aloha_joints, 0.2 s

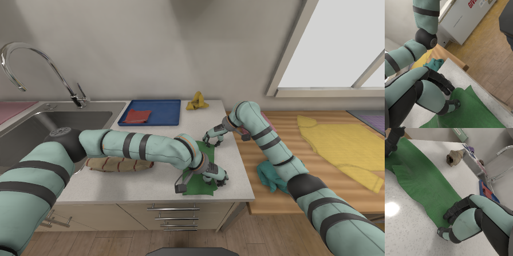R joints 53 28 -21 89 108 -111 -5, 517 -90 923, 0 0 -100, 8 100 0, 17, tips 13 26 104, 17 55 105, 4 56 105. L joints 81 36 -75 118 87 -59 22, 348 -75 924, 6 -4 -100, 4 100 -4, 18, tips 13 -25 104, 18 -55 105, 4 -57 105. Torso joints 235. Base. Head 0 35. Camera 152 -1 1365, 73 0 -68, 0 -100 0
[1.422, 0.636, -1.302, 2.056, 1.512, -1.021, 0.386, 0.23, 0.013, -0.025, 0.104, 0.018, -0.055, 0.105, 0.004, -0.057, 0.105, 0.919, 0.490, -0.359, 1.562, 1.888, -1.946, -0.085, 0.22, 0.013, 0.026, 0.104, 0.017, 0.055, 0.105, 0.004, 0.056, 0.105, 0.235, 0.000, 0.000, 0.000, 0.000, 0.611]

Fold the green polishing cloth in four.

[1.416, 0.644, -1.302, 2.060, 1.512, -1.018, 0.378, 0.15, 0.013, -0.028, 0.105, 0.018, -0.051, 0.105, 0.004, -0.053, 0.105, 0.919, 0.486, -0.362, 1.559, 1.882, -1.944, -0.086, 0.17, 0.013, 0.026, 0.104, 0.017, 0.052, 0.106, 0.004, 0.053, 0.105, 0.234, 0.000, 0.000, 0.000, 0.001, 0.611]
